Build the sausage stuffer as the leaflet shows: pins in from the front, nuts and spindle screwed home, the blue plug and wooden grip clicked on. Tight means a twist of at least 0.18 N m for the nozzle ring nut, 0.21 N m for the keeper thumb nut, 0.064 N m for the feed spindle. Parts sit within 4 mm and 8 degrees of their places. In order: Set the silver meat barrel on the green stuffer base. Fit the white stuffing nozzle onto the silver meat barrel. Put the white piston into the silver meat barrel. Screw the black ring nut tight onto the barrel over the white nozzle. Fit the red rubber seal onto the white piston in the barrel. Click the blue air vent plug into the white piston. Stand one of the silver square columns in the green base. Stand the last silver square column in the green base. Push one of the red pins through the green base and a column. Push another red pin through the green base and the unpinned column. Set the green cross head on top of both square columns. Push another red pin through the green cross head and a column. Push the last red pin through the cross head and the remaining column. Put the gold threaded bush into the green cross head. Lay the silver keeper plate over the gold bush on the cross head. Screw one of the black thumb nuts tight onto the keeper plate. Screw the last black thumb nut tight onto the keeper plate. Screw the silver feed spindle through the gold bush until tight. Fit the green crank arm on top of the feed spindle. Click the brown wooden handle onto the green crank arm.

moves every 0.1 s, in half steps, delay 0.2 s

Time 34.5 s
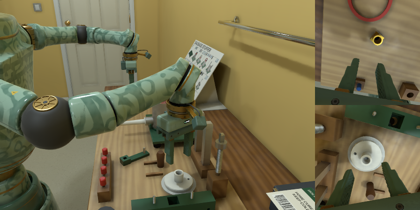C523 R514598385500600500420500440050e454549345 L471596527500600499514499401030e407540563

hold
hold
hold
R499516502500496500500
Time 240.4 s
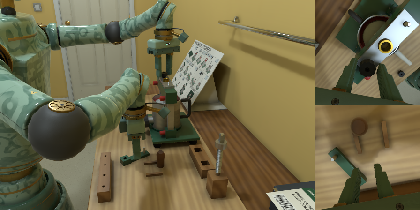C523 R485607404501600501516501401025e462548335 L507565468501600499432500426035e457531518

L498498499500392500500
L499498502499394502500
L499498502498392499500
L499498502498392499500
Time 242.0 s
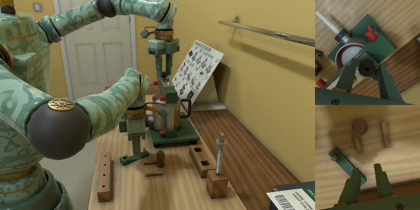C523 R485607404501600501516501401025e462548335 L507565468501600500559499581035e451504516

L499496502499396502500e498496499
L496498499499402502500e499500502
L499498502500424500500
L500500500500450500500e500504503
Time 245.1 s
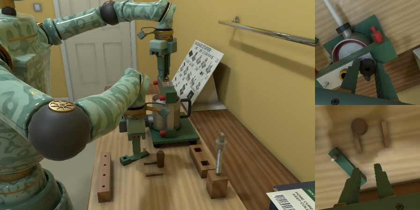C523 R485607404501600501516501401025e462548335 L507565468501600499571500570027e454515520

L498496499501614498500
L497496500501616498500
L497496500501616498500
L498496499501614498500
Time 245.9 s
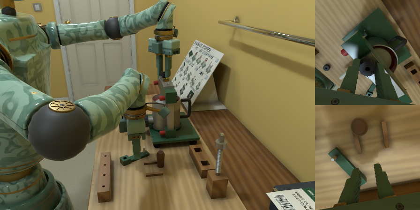C523 R485607404500600501516501401025e462548335 L507565468501600499556499417027e457530518

L498496499501616498500e501516496
L498496499498616499500e499504502
L497496500500618500500e499500502
L497496500500614500500e500500500
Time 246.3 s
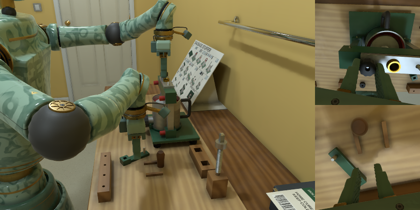C523 R485607404501600501516501401025e462548335 L507565468501600499473500404027e457534517

L498496499500610500500e499500502
L498496499500586500500
L497498500500558500500
L498498499500532500500
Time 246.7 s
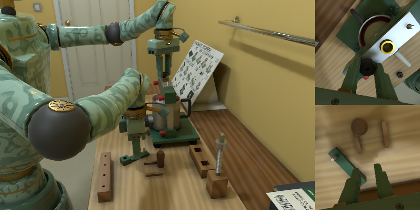C523 R485607404500600501516501401025e462548335 L507565468501600499414501449026e457535517

L498498499500512500492
hold
hold
hold
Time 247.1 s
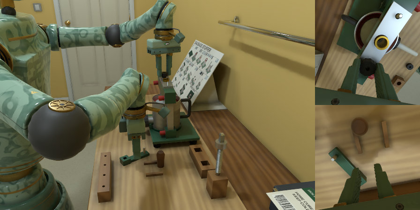C523 R485607404501600501516501401025e462548335 L507565468501600499408501461026e457536516

hold
L498498499500502500510
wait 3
L499494502
L497484500
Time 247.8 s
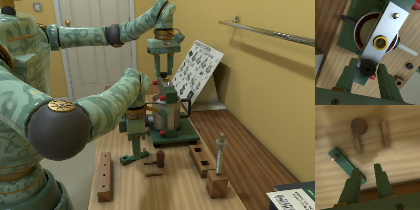C523 R485607404501600501516501401025e462548335 L507565468501600499408501461036e457536516

L497468500
L497454500
L500452500
L500464500
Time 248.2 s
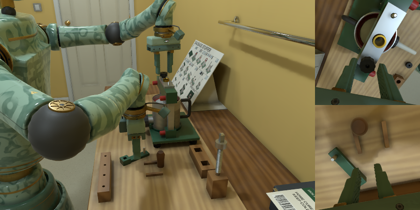C523 R485607404501600501516501401025e462548335 L506560468501600499408501461036e457530516

L498478499e497476500
Le497484503
hold
hold
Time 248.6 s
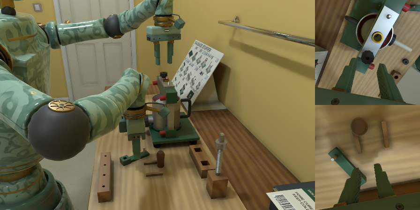C523 R485607404500600501516501401025e462548335 L506553468501600499408501461036e457525516

R500496500 L499498502
R498488499e497488500 L497488500e496488502
R498472499e493474502 L497470500e490468497
R497456500e490462502 L496454499500500497500e486454491
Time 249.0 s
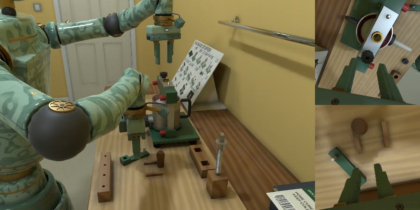C523 R485607404500600501516501401025e462547335 L506553468501600499408501461036e457524516

R497446500e489456504 L496446499e486448489
R497448500e489454504 L497448500e486448486
R500456500e489456504 L500454500e489454486
R500456500e491458505 L500458500e489458486
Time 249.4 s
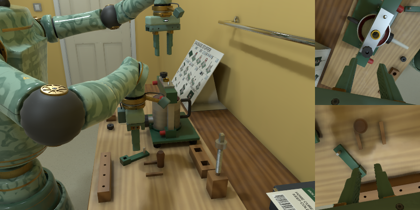C523 R485597404501600501516501401025e460538336 L506543468502600499408502461036e454513514

R500458500e490458502 L499460502e489460486
R497462500e491460505 L499462502500500500500e490462484
R499470502e491466505 L500470500e491468485
hold
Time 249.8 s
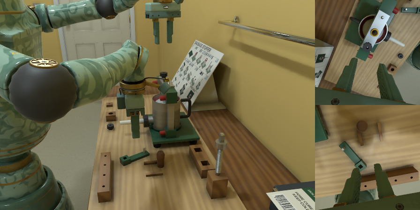C523 R485588404500600501516501401025e457529337 L506534468502600499408502461036e451504510

R500498500 L500498500500500500500
L502502501
hold
hold
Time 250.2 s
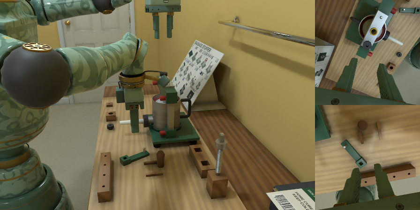C523 R485585404500600501516501401025e457527337 L506531468502600499408501461036e451502509

R488502518500488500519 L491504514500494500500
R477508541500470500500 L487514536500486500500
R465516569500450500500 L478526565500478500500
R450522593500432500500 L469534586499470502500
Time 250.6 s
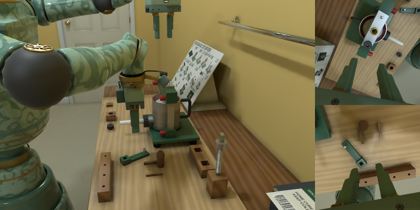C523 R483586407500600501522501403044e458528340 L505532470502600499409501459036e450503514

R443524603498424499500 L463540596499464502500
R443524606500422500500 L462542601499462502500
R443526606500422500500 L462542601500464503500
R444526604500422500500 L462542601500464503500
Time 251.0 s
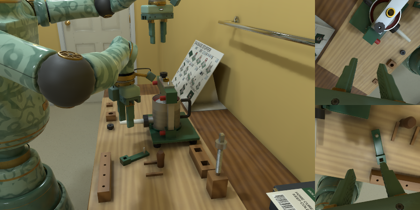C523 R473591427500600500567500426044e464535358 L500540489502600499421501439036e443509535

R443526606502420501500 L462542601502462501500
R444524604503422500500 L463542599500462500500
R449526592501432498500 L464540595499464502500
R460528575501444498500 L465538590500468503500
